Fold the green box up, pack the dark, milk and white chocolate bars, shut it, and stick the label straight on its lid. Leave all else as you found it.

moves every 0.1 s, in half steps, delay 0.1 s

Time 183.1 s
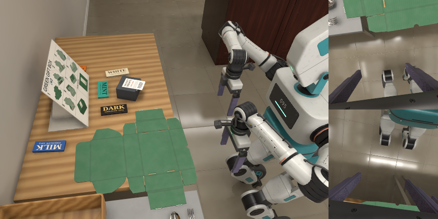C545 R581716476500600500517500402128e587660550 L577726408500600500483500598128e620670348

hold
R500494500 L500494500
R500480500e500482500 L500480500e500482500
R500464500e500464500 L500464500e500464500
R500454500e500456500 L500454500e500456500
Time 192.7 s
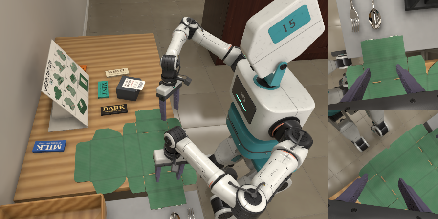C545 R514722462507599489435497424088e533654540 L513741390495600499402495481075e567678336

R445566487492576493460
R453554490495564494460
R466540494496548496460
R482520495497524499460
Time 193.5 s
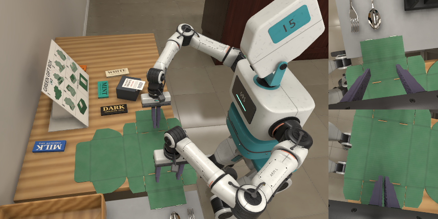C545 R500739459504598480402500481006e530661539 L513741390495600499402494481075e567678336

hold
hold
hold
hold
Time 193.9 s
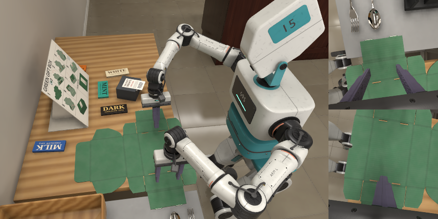C545 R500739459504598480402500481000e530661539 L513741390495600499402494481075e567678336

R503516496 L500514513
R505536493 L500528531
R508552489 L498542546
R508556489 L497550548
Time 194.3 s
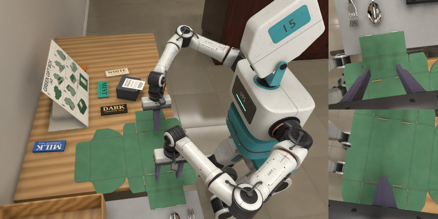C545 R501744458504598480402500481000e530663538 L513745395495600499402494481075e566679337

R505550493 L500546531
R502536499 L499536512
R500524500 L500526500
R499520503 L500522500
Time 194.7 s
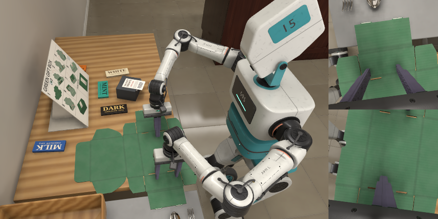C545 R502753456504598480402500481000e528667537 L513753401495600499402495481075e562683342

R501522515 L502524513
R503522530 L503524528
R504522545e512500530 L504524545
R507522555 L506524553
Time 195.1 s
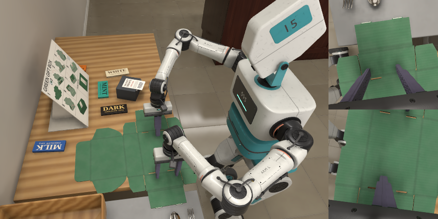C545 R502753458503598479402498481000e529668539 L513753402496600499402495481074e561684343

R508522556 L504524554500498504500
R509522554 L503524552
R507522546 L503524541
R505520533 L502522530
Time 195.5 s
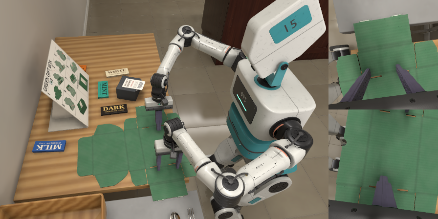C545 R503753468502597478402498481000e533667547 L515753412496600498402496482074e556684349

R503506519 L498508514
R499490503503500496500 L500494509
R478472469495500498500 L512478516
R456460437486500498500 L528468533e496476504
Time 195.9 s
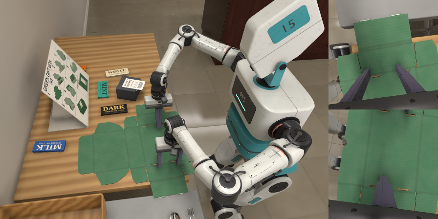C545 R502752469504598478402500481000e534667549 L515752415496600498402495481075e555684351

R434472417479500495500 L541478556
R420486406475500495500 L551492571
R413490400471500496500 L554498578
R415494401471500496500e474538415 L553500576
